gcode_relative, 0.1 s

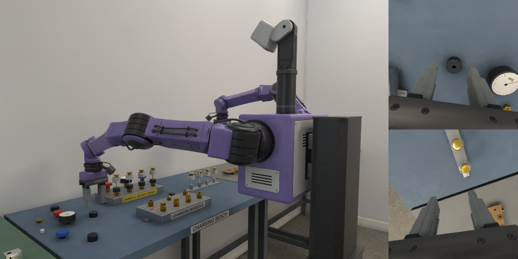R 578 -385 238, 0 0 -100, 98 -18 0, 50. L 656 340 57, -1 -1 -100, -6 100 -1, 50. Base. Camera -340 908 405, 65 -75 -6, -76 -65 0

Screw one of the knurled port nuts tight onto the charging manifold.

T2 G91 G1 X0.4 Y0.1 Z-1.6
